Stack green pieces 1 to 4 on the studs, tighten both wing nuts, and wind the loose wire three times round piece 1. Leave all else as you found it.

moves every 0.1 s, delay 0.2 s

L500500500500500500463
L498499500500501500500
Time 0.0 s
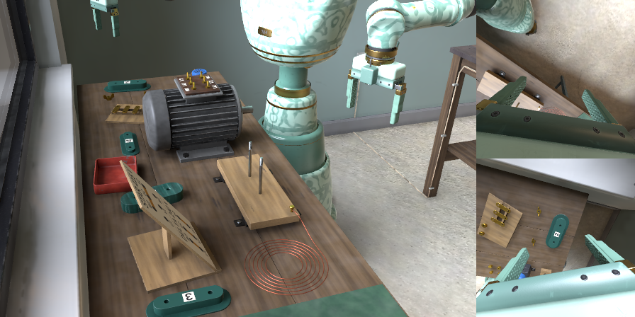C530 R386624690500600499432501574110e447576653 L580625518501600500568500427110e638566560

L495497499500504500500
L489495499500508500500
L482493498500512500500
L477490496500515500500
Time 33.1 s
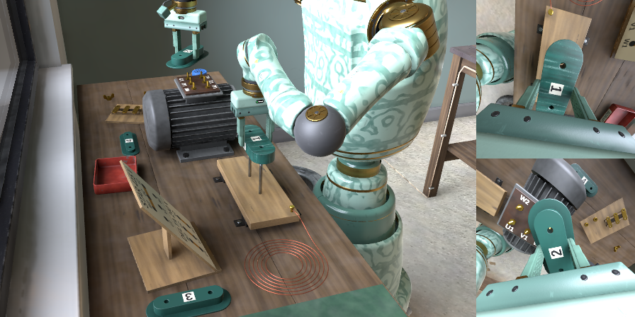C530 R464616599500600500408500540046e494555665 L511643516500600500404500472058e537601449

L501511500
L501519500
L500528500
L500533500
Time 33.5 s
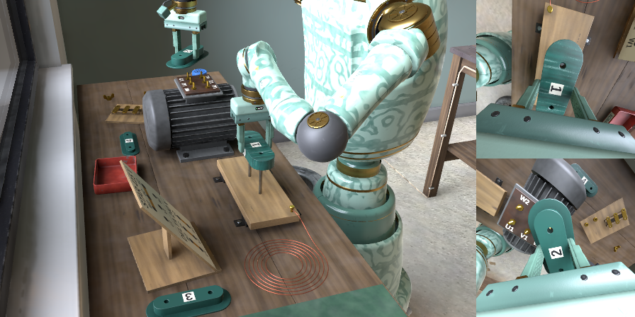C530 R464616599500600500408500540046e494555665 L511649516500600500404500472058e539606450

L500534500e517528507
L501530500
L501524500
L500516500
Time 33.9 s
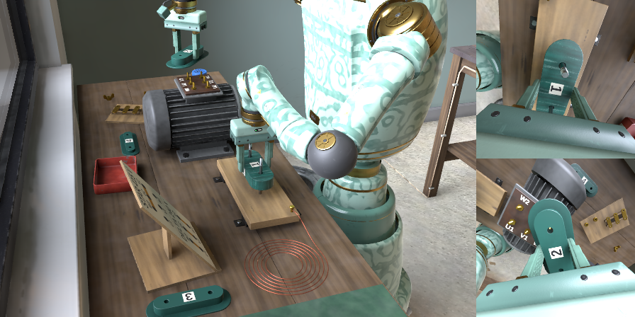C530 R464616599500600500408500540046e494555665 L511663516500600500404500472058e546617453

L500509500
L500503500
hold
hold
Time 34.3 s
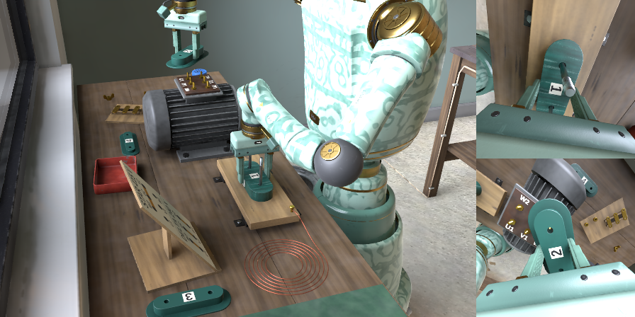C530 R464616599500600500408500540046e494555665 L511668516500600500404500472058e548620454

L501501500500500500518
hold
hold
hold
hold
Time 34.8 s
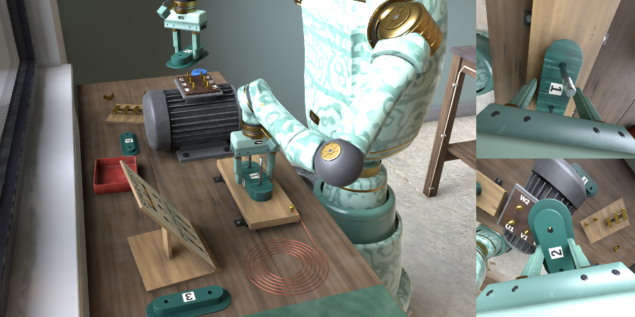C530 R464616599500600500408500540046e494555665 L511668516500600500404500472076e548620454

hold
R502499497500499500500 L501497500
R504498491500498500500 L501491500
R507497481500496500500 L500480500
R511497468500494500500 L500468500
R515496457500491500500 L501458500
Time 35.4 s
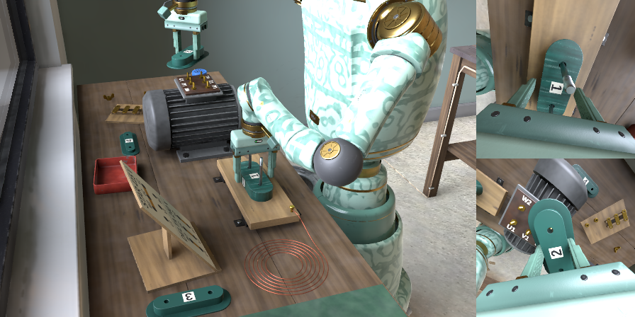C530 R465615596500600500408500538046e492554662 L511666516500600500404500472076e546617453

R518496450500489500500 L501453499e480467493
R519496447499489500500 L501456499500499499512
R519497446499489500500 L501465499500498499500
R519498445499489500500 L500477494500496500500
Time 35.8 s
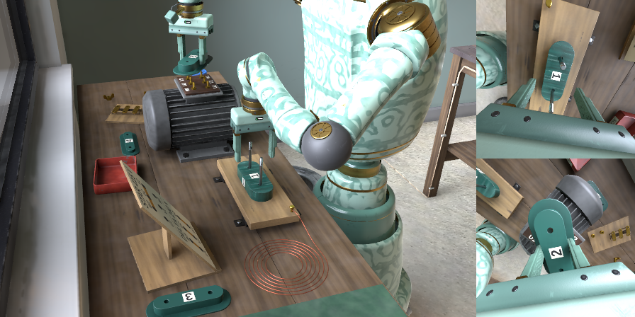C530 R472614577500600500403500525046e484550645 L511648516499600500404499472076e538604450

R519498445499489500500 L499489486500493500500
R520501445499488500500 L498497475500489500500
R519505445500488500500 L497499464500486500500e526498478
R518512447500488500500 L497500457500484500500
